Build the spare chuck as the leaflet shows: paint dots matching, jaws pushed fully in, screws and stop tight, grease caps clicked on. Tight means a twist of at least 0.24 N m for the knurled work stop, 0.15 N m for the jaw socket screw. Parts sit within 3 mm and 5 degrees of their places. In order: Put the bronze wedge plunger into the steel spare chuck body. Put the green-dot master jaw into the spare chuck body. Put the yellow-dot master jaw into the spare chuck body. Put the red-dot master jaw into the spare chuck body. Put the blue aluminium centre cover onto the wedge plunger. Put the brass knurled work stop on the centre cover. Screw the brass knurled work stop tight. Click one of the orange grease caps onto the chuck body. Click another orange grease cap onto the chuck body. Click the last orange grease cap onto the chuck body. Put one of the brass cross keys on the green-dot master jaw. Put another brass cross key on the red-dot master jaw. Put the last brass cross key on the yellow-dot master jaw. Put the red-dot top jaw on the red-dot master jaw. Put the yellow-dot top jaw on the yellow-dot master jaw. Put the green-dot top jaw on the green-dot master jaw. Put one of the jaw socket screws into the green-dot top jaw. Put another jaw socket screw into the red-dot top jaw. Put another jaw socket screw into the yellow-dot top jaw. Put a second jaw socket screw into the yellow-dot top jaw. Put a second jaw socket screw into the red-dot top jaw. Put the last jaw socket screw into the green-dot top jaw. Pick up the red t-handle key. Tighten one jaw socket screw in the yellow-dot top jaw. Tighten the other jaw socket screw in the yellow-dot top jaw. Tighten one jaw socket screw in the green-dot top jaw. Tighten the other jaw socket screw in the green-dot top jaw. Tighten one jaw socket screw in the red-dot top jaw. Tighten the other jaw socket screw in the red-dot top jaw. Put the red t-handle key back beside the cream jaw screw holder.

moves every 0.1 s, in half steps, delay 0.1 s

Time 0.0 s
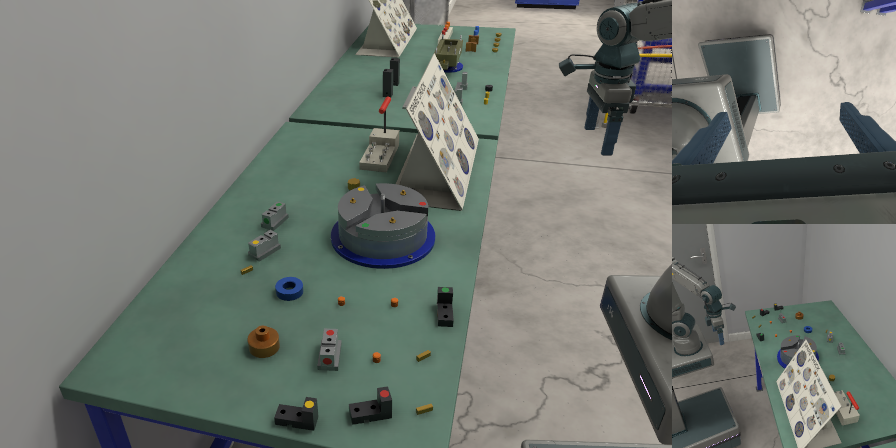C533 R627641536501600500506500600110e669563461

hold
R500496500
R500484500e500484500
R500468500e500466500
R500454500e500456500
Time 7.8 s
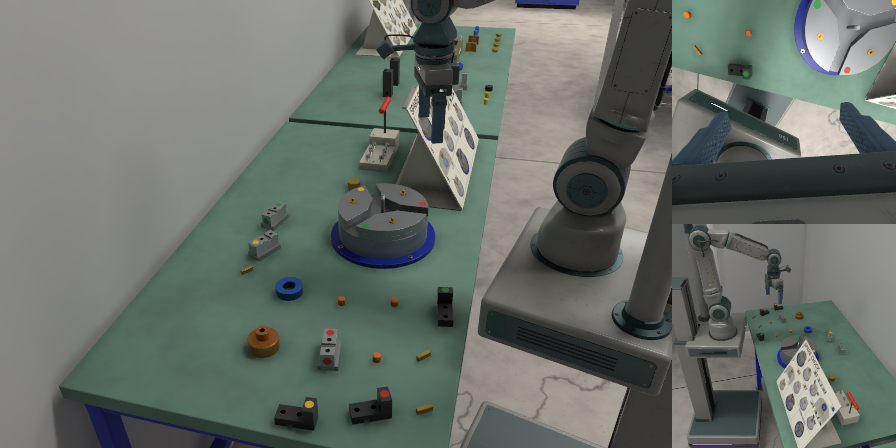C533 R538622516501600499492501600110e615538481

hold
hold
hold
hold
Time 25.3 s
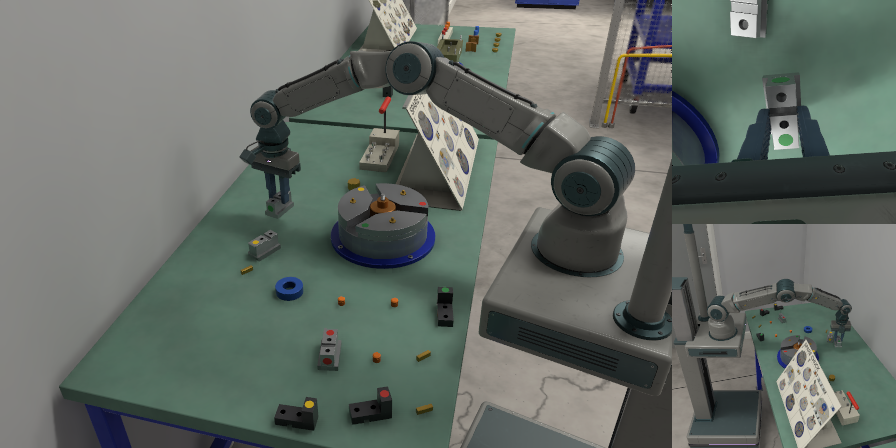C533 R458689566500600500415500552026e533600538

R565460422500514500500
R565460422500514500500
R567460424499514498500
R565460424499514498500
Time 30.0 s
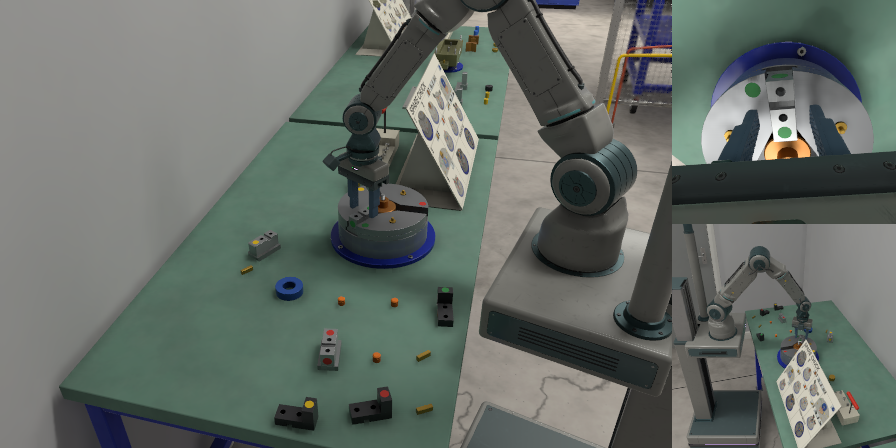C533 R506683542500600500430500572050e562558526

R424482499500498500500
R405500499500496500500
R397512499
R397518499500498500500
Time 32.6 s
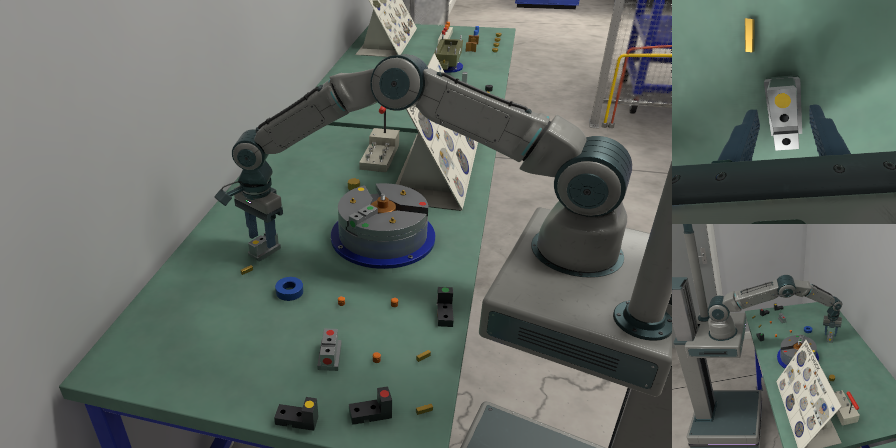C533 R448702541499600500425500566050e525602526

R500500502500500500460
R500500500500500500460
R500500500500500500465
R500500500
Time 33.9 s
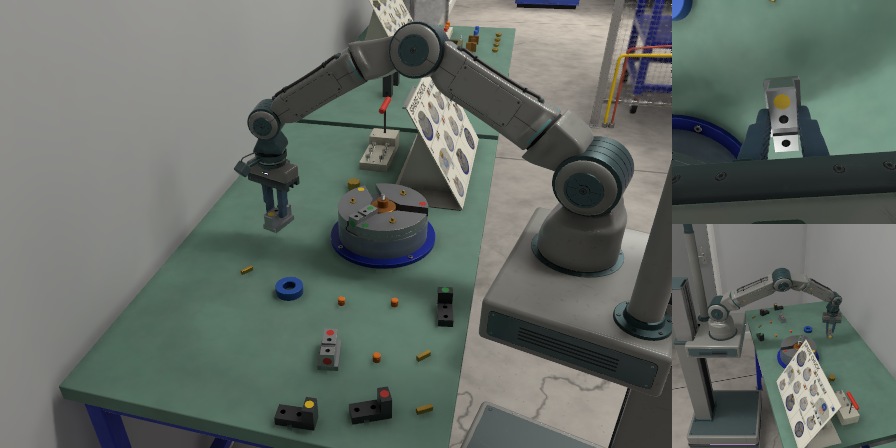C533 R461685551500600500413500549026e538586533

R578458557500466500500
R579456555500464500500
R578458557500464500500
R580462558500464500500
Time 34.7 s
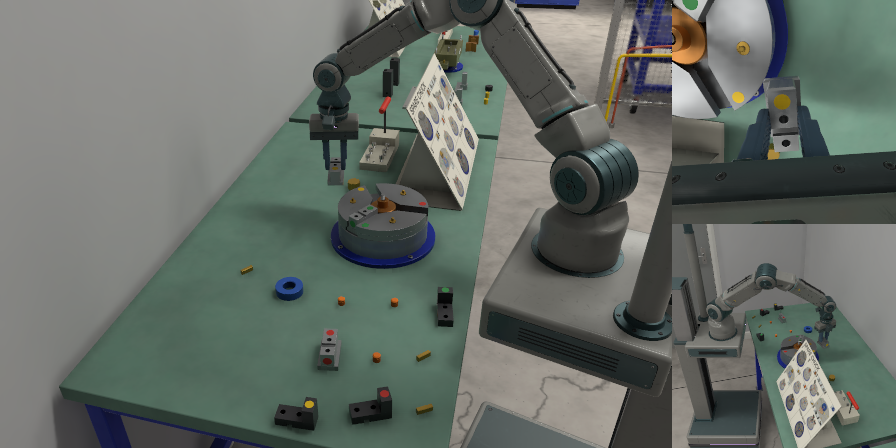C533 R495672577499600500400499496026e567571546

R575506554500466500500
R563524545500472500500
R538548528500482500500
R516560510
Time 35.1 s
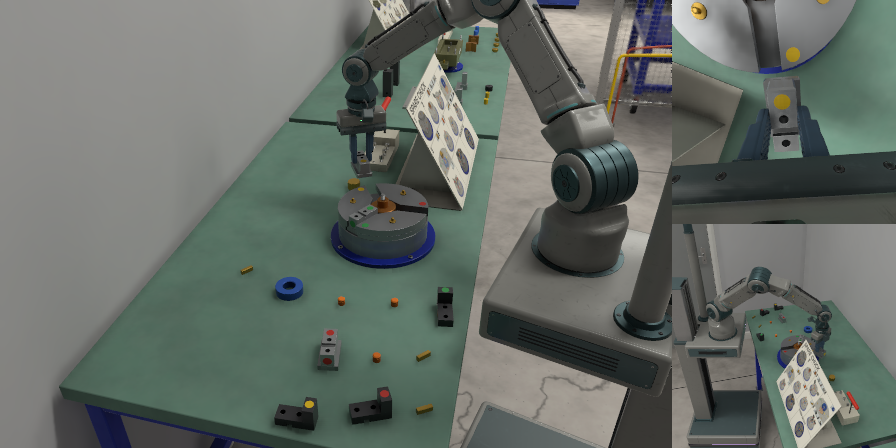C533 R508678587499600499403499475026e575572553

R502550500
R499530498
R500512498
hold
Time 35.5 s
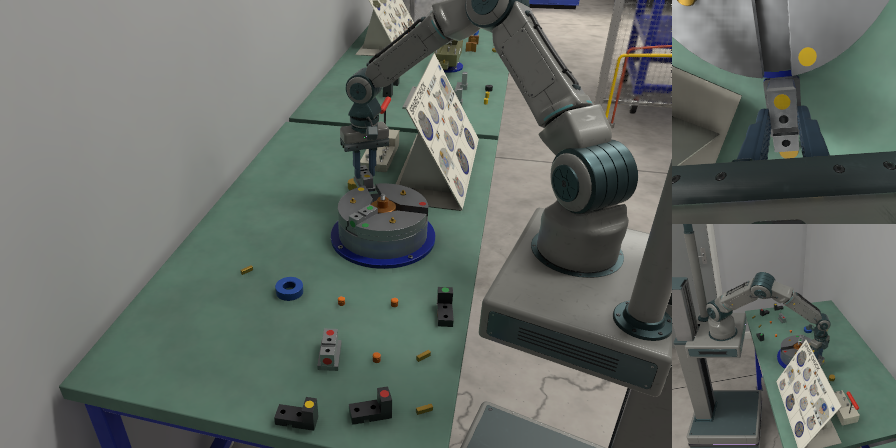C533 R508686587499600499403499475026e573576555

hold
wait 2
R503496495
R507496489502502500500
R508494485
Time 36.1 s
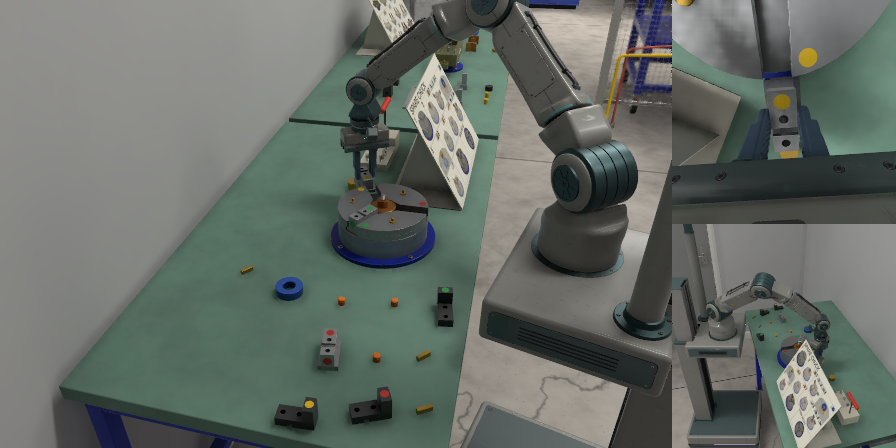C533 R509687587499600499403499475026e574575555

R505494487
R502496490498500500500
hold
hold
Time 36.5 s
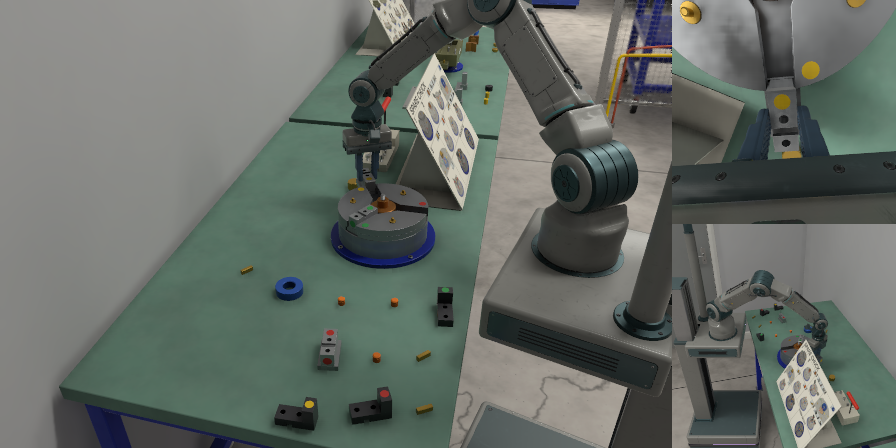C533 R510686585499600499403499475026e574574554

R503496488
R507496473
R509496455
R511496447
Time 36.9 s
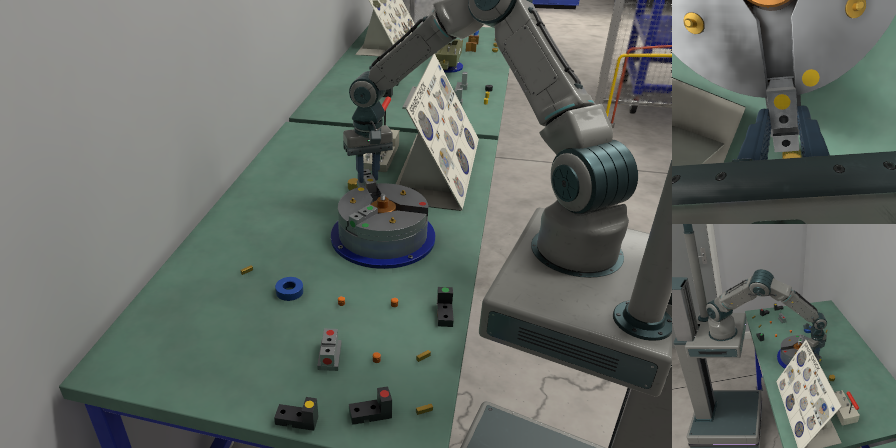C533 R511686582499600499403499476026e574573553

R512496445
R513496450
R509496463
R506496477500500500500
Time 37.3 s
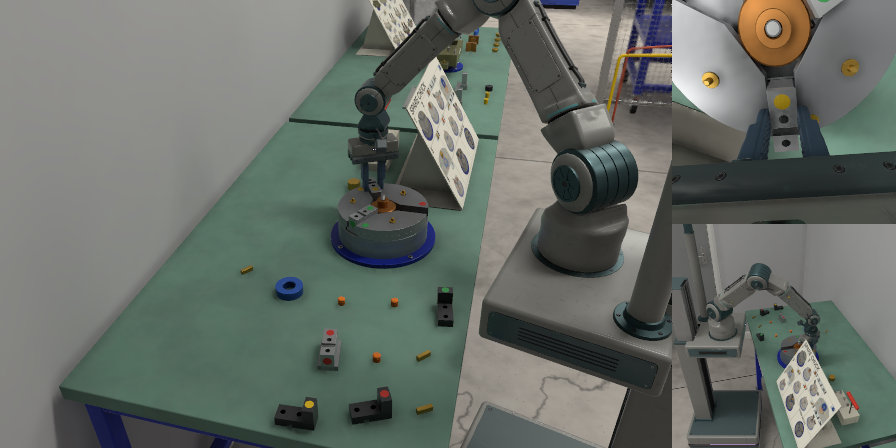C533 R513686571499600500403499475026e575568548

hold
R501496496
hold
hold
hold
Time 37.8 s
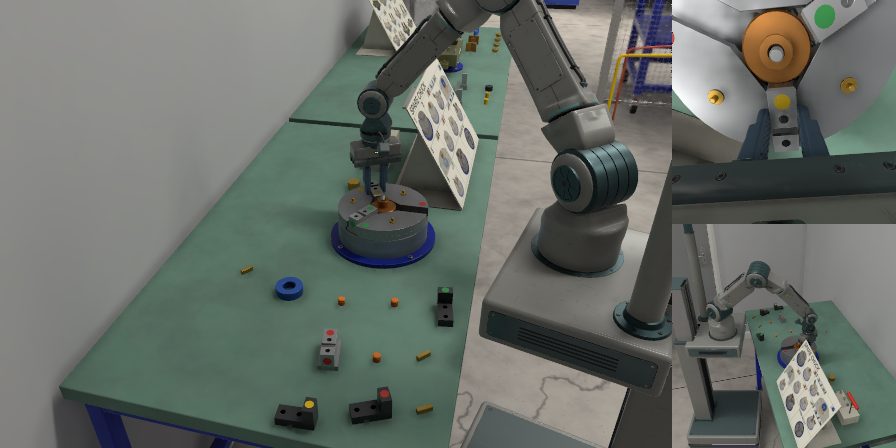C533 R514686568499600500403499475026e575566546

hold
R500500498500500500519
hold
R500500498
hold
R500498500
R500488500
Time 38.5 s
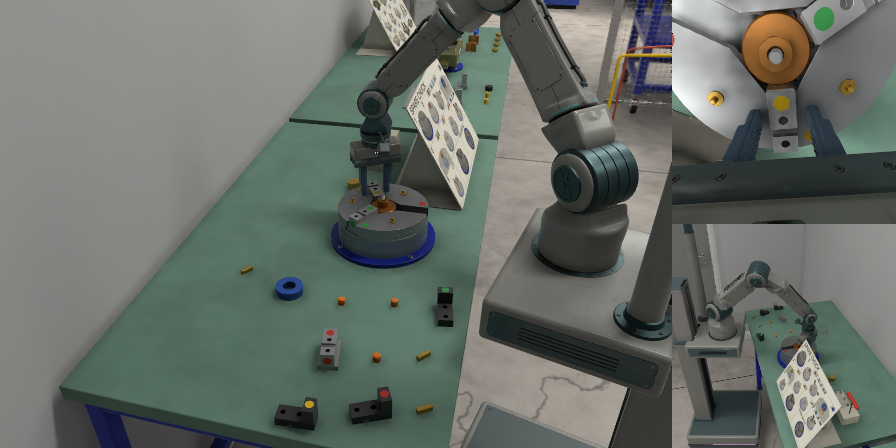C533 R514686568499600500403499475045e574566546

R499474496500502500505
R497462481500518500500
R491456461500536500500
R485466438500554500500
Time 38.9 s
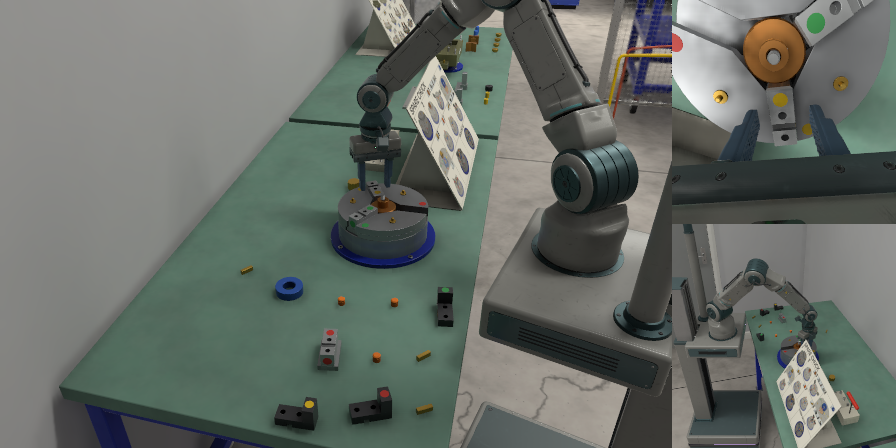C533 R514681566499600500402499481050e576563543

R481478427498568500500
R479490420498572500500
R481498421500572500500
R481506421500572500500
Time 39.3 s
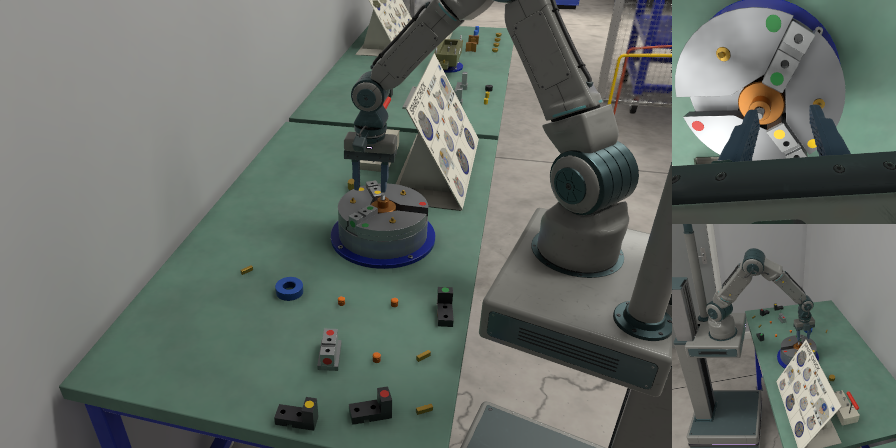C533 R510676549499600500406499534050e570555528

R481510421498574500500
R479514420499574498500
R479512420500572498500
R479512418500572500500
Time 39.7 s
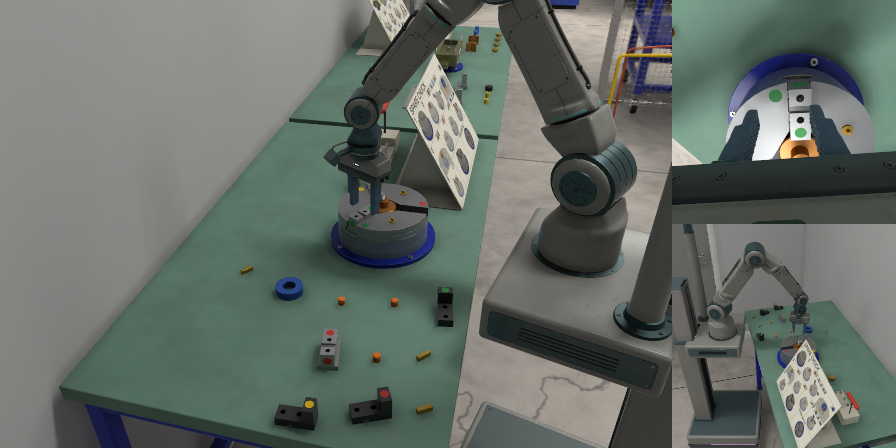C533 R506678534500600500433500574050e564554520

R481512421500574500500
R480514423500574500500
R481514421500572500500
R481514419500572500500
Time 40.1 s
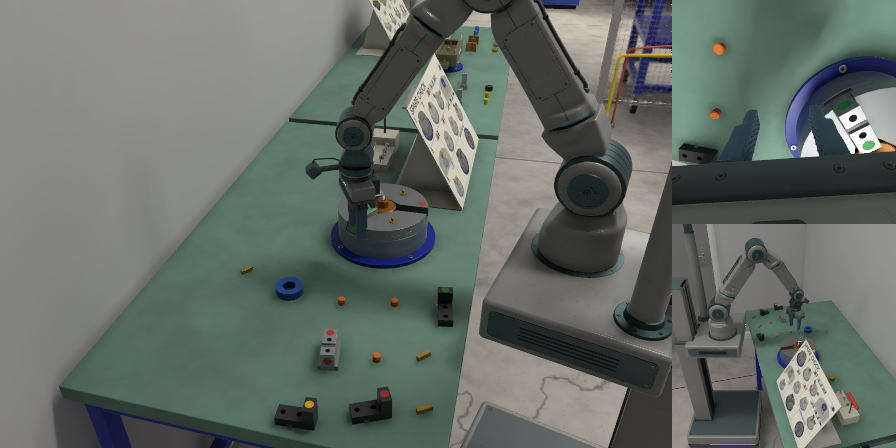C533 R502681516500600501482499598050e557554507

R481514421500574500500
R479514420500574502500
R479512420500572502500
R481512421498572500500
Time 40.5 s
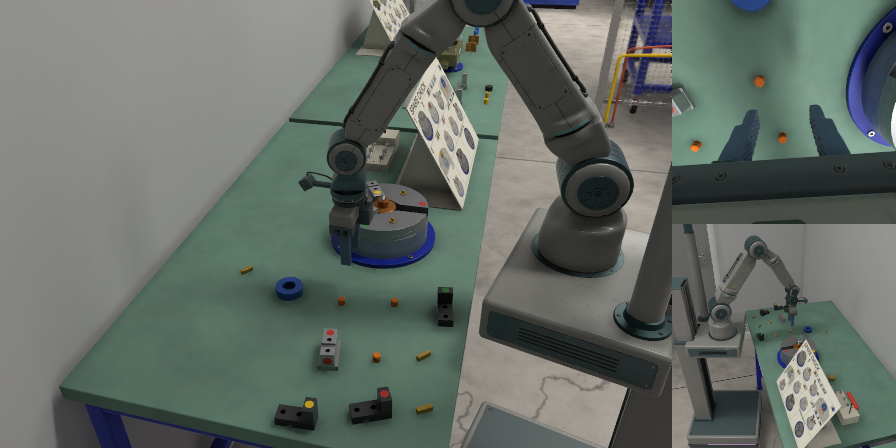C533 R498684498500600501536499593050e552555494

R481514421498574500500
R479514420500574500500
R481514421500572500500
R481512421500572502500
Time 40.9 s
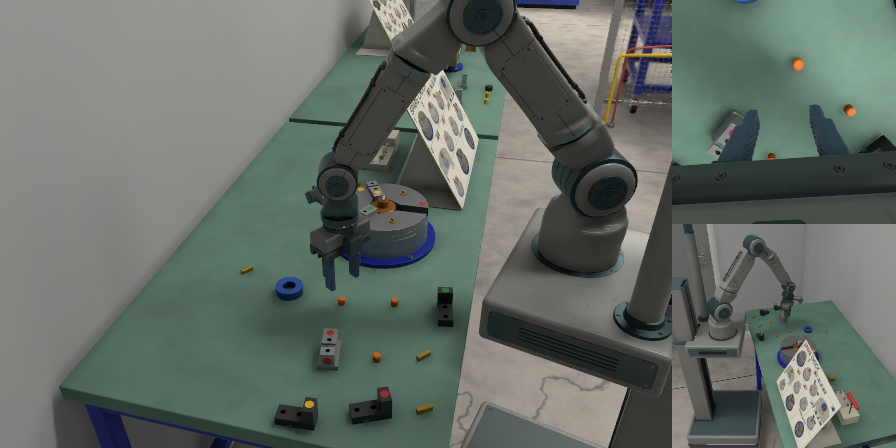C533 R494687481501600500580499560050e547558480

R480514423500572502500
R480514425500570500500
R484516434500562500500
R490522458500538500500
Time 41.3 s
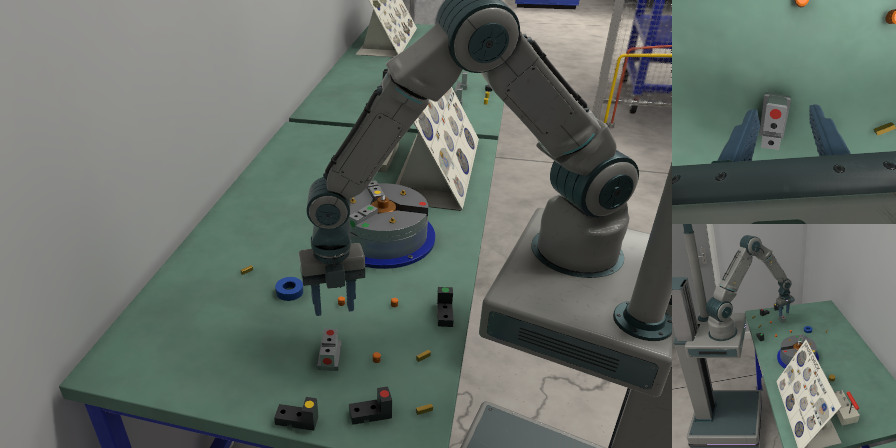C533 R490691462501600500600499505050e545564462

R496524484500514500500
R500518500
hold
hold
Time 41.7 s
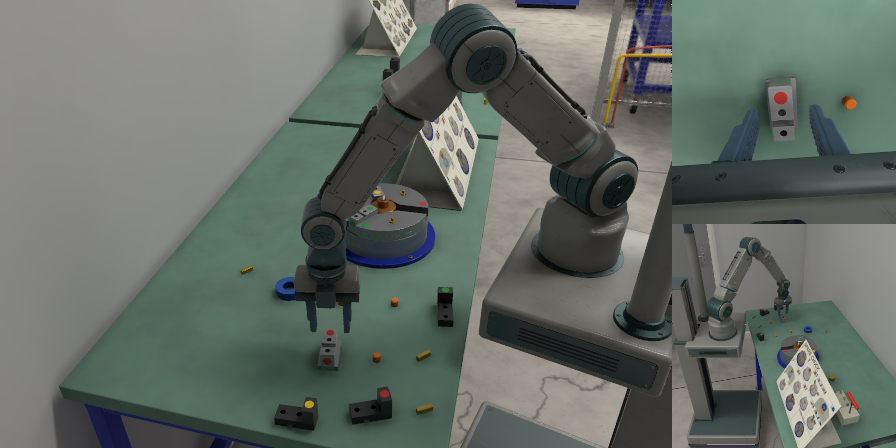C533 R489695458501600500600499493050e543567460

hold
R499506498500502500500
R497514495
R496524493500502502500
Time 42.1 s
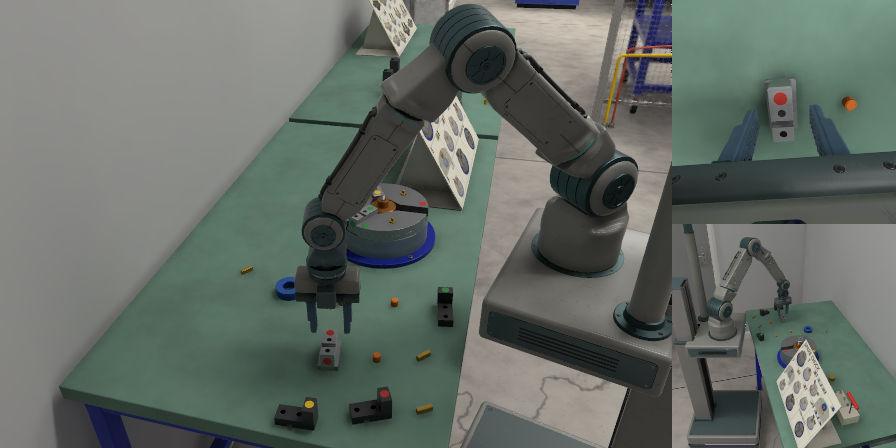C533 R489695458501600500600500493050e543567460

R496530491498502501500
R498528493
R499520498
R498510500
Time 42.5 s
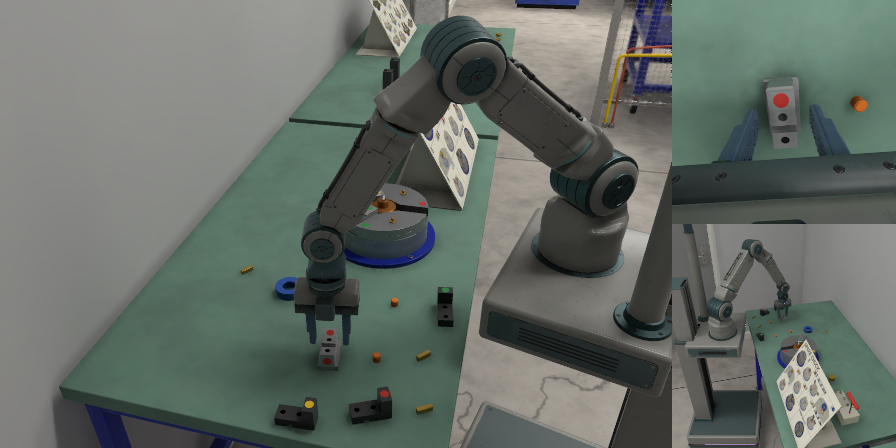C533 R488701456500600499600500491050e539571459

hold
hold
R500498500500502500460
R500498500500502500460
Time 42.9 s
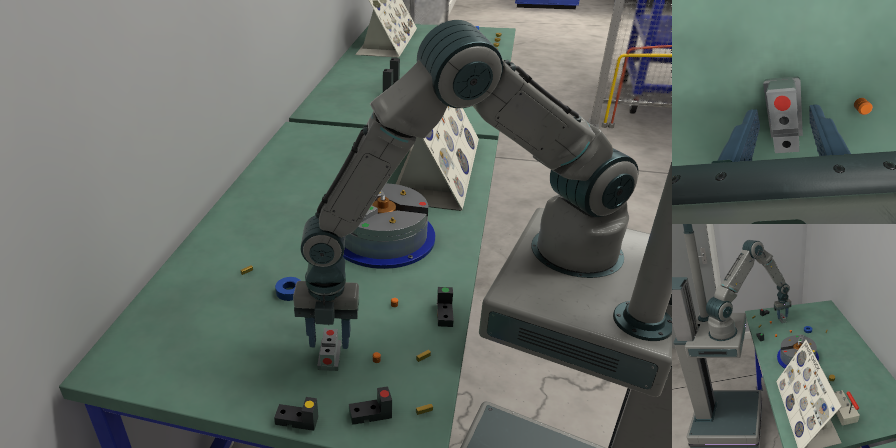C533 R488702456500600499600500491050e539571459

R500500500500500500460
hold
R500498500
R500488500
R503474503500498500500
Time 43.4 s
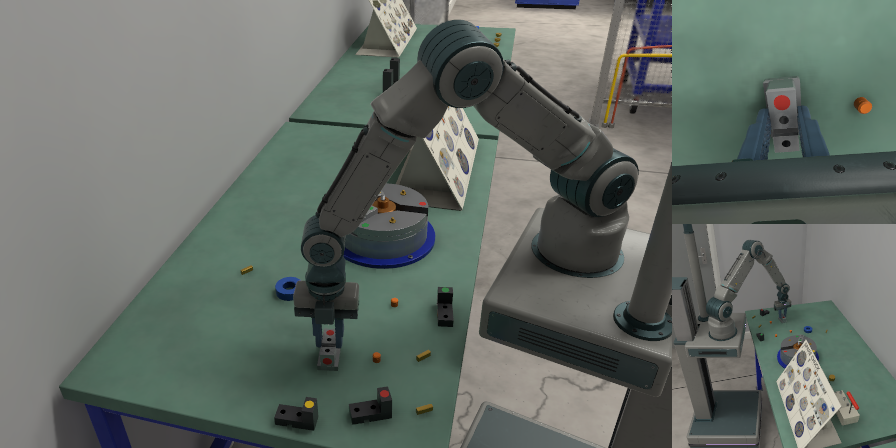C533 R488702456500600499600500491026e539571459

R517458521500490500500
R532448543500480500500
R548454564500472500500
R557462576500466500500
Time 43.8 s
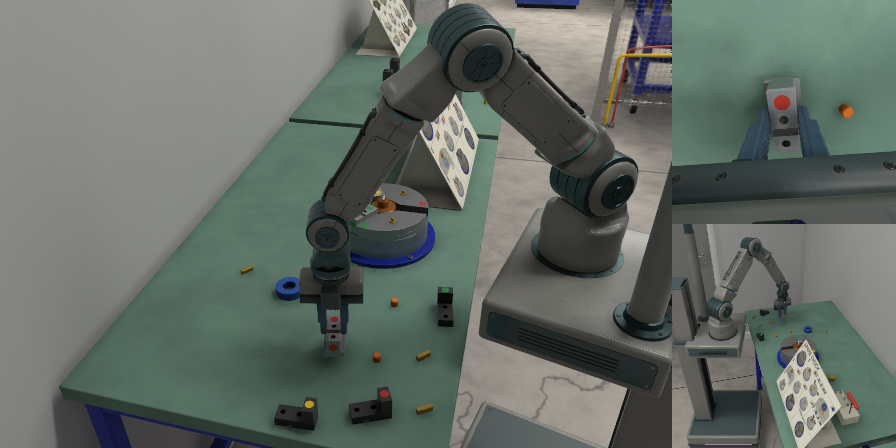C533 R493694463500600499600500501026e545562466

R562466582500464500500
R564466582500462500500
R564466580500462500500
R562466580500462500500
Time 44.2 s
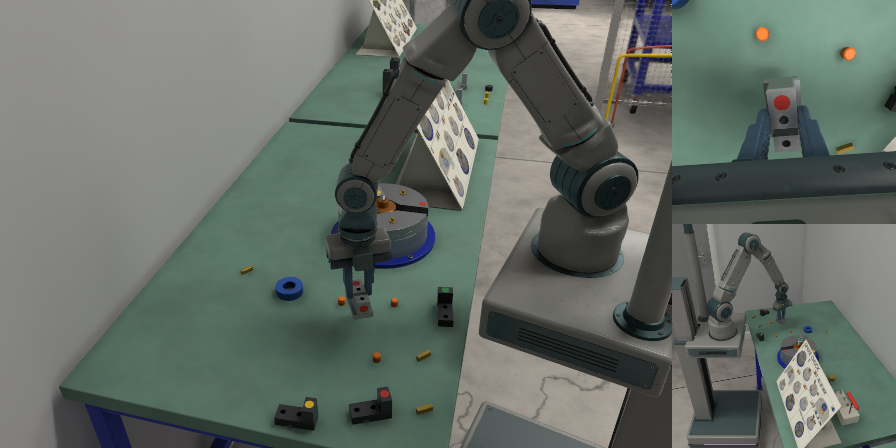C533 R506687481500600499596501529026e555553479

R562468582500464500500
R562468582500464498500
R562468580500462498500
R560468579500462500500
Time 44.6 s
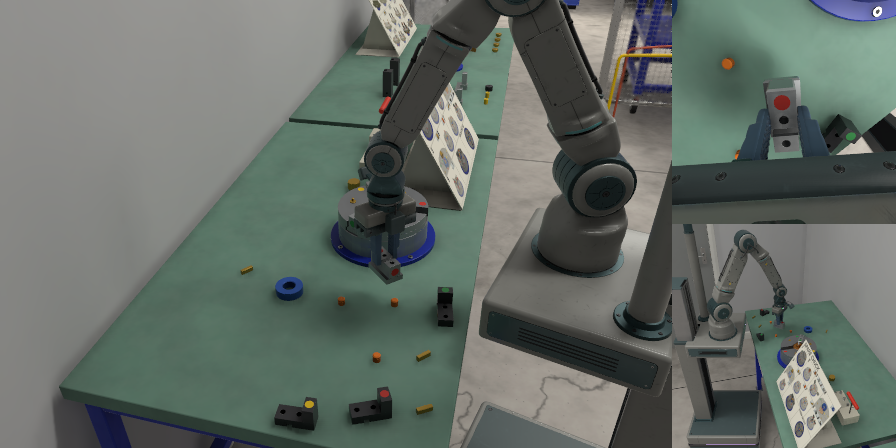C533 R517682496500600499586500552026e563548488

R560468581500464500500
R561472584502462500500
R561480586502462500500
R558486587500462500500
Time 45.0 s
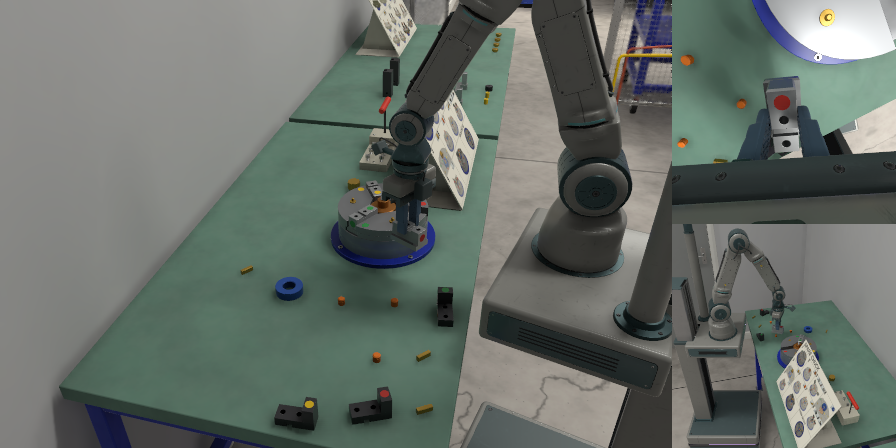C533 R530676514500600500567501574026e576543496

R556492588500462498500
R556496588500462500500
R564500580500462500500
R570506567502466500500
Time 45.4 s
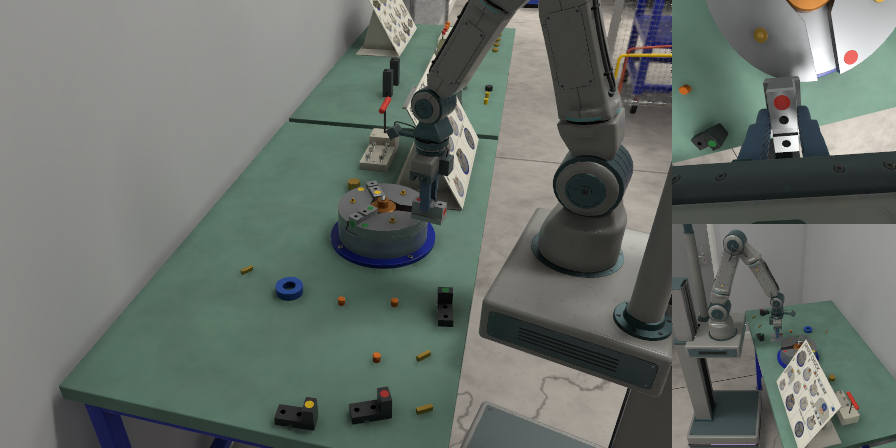C533 R543674534500600499543501590026e582543503

R547532541502478500500
R521556516500490498500
R503554503
R500532500
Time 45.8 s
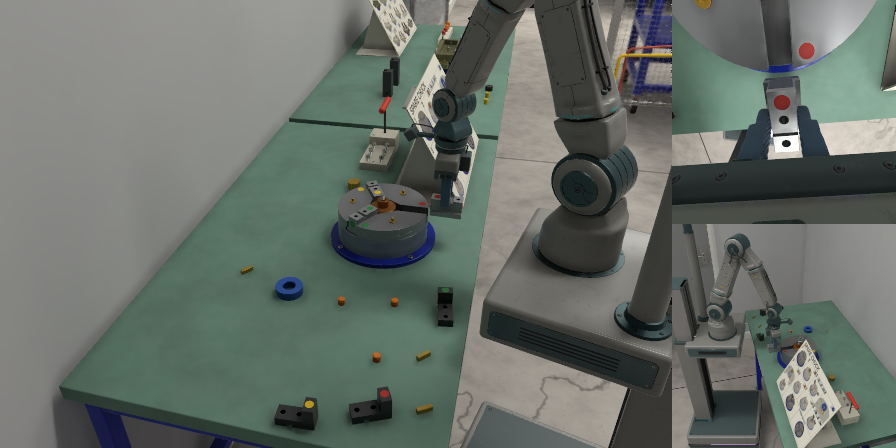C533 R553683543500600500527500596026e578547514

R502512499
hold
hold
hold
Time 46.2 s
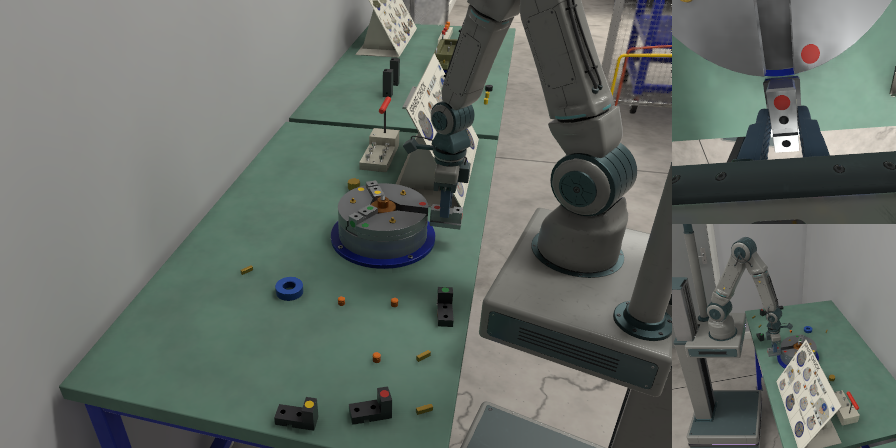C533 R553687543500600500527500596026e576548516

R496496501
R489496501
R487496503
R489494503
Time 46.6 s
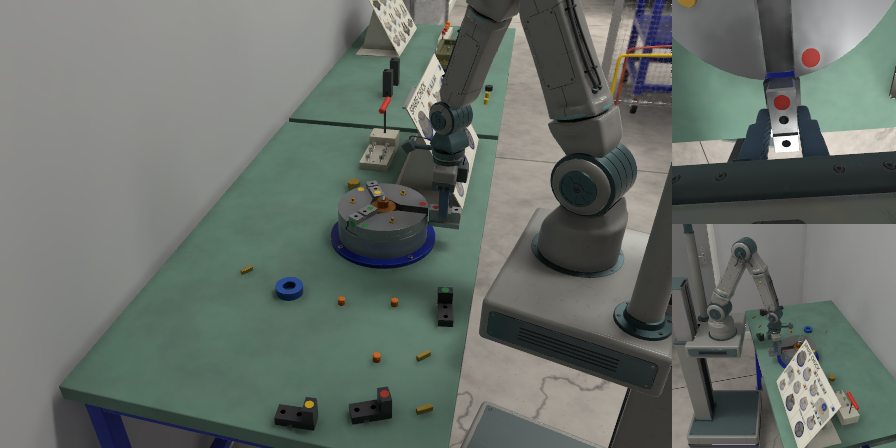C533 R552687544500600500527500596026e576548516

R491494504
R491496502
hold
R498496500
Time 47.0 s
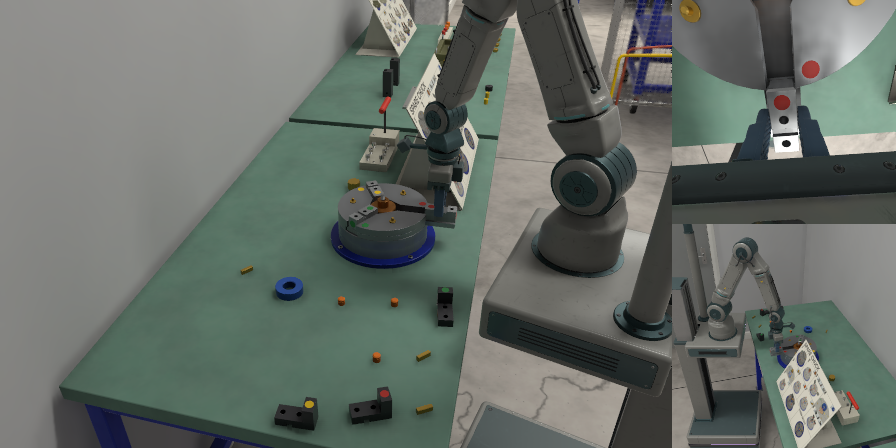C533 R549687544500600500527500596026e575548516

hold
hold
R489496503
R475496508
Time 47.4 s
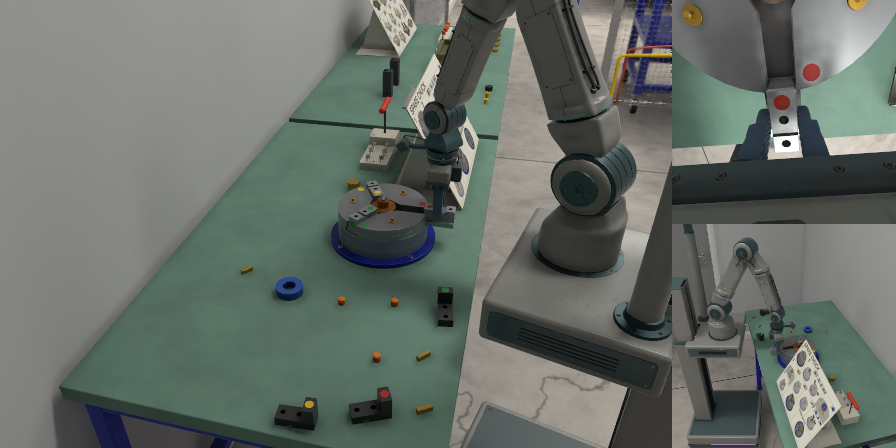C533 R549687544500600500527500596026e574549516

R457496514
R449496516
R449496516
R453496515
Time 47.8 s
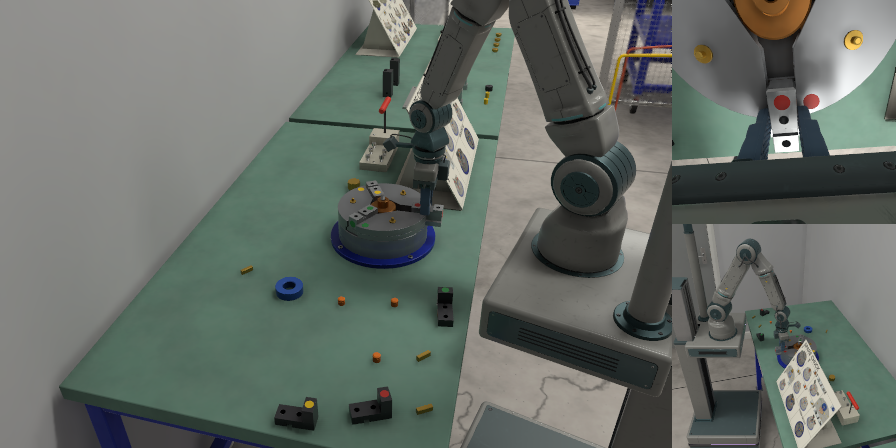C533 R539687547500600500527500596026e569551517

R465496510
R478494507
R491494504
hold
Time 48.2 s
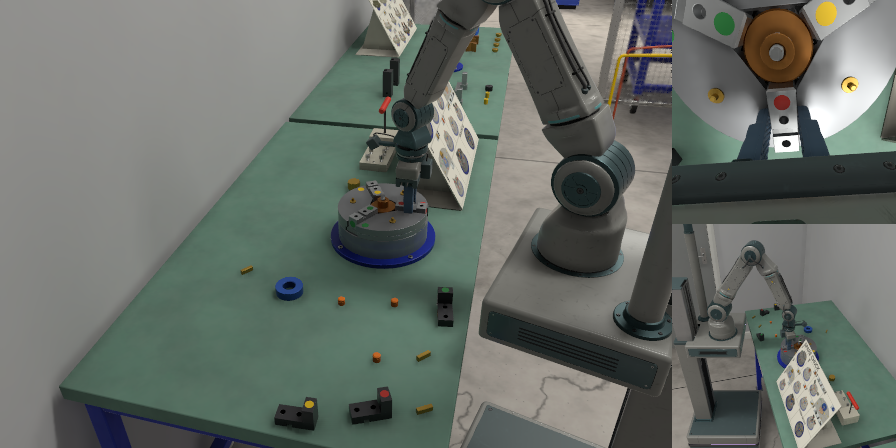C533 R533687549501600499527500596026e566553518

R496496501
hold
hold
R500496500
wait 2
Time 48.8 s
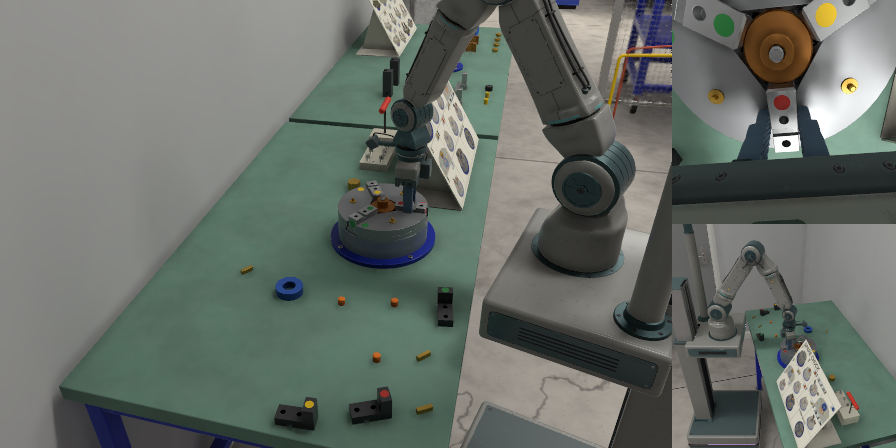C533 R533687549500600499527500596026e566553518

R498498501500500500519
R496498501
hold
hold
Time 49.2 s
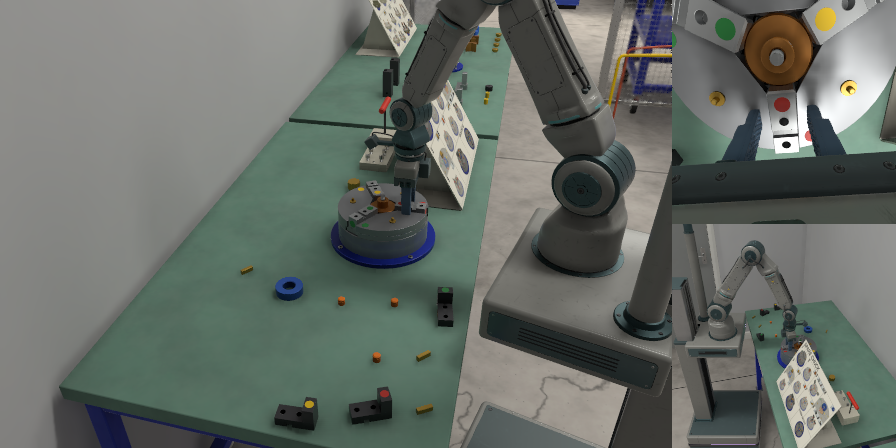C533 R532686549500600500527500596045e566553518

hold
R502488500
R498474500500500500535
R483460487500502500500
R461452474
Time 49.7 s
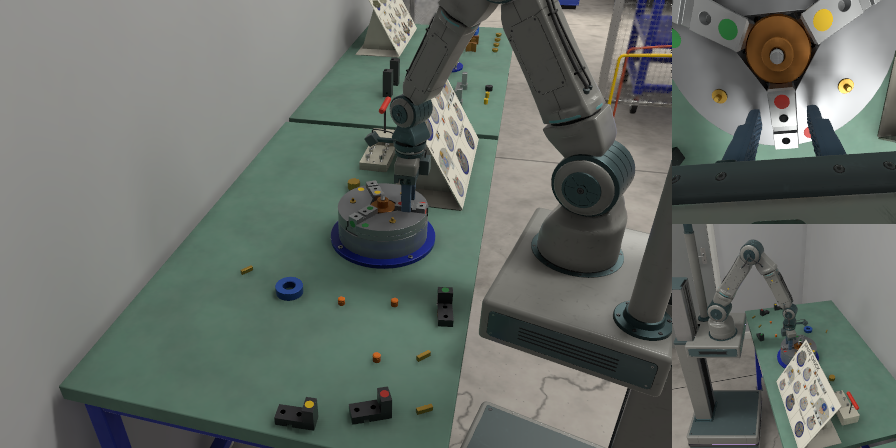C533 R532683549500600500527500596072e568550514

R436460459500504500500
R420474449500504500500
R413494445500504500500
R411506442500504500500
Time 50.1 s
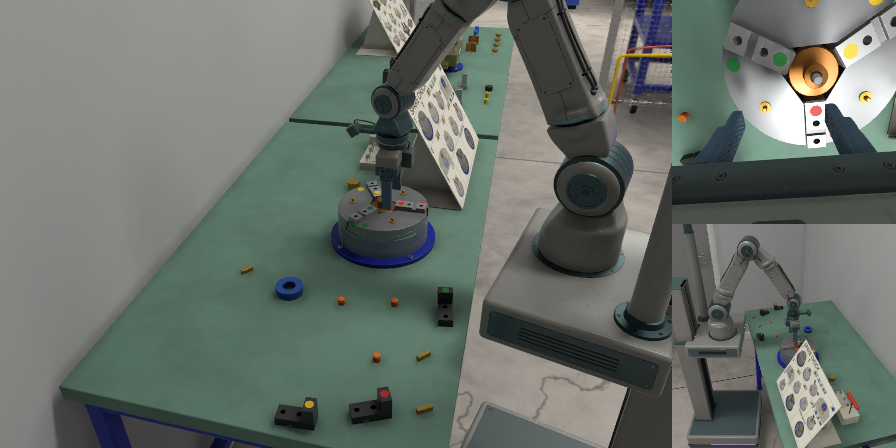C533 R517675539500600500530500596080e564550507

R411514442500504500500
R411518442500504500500
R413522445500504502500
R415528445500504502500
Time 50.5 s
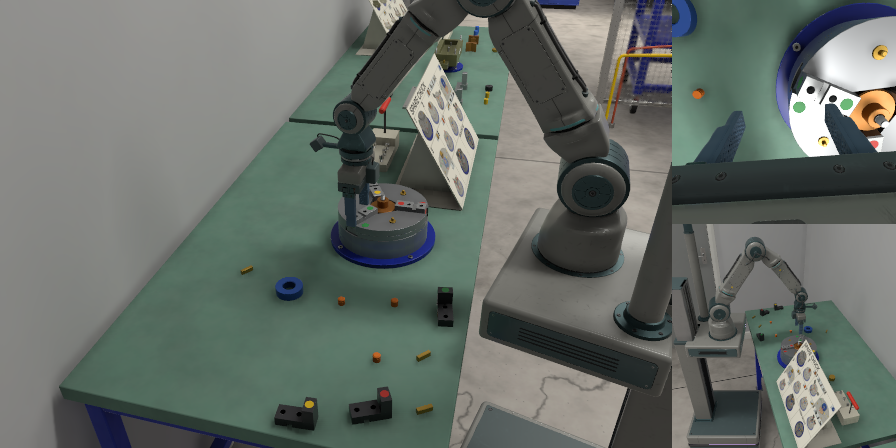C533 R498679526501600500533500594080e552556503

R417536446500504502500
R419542446
R420544449500504502500
R422546451
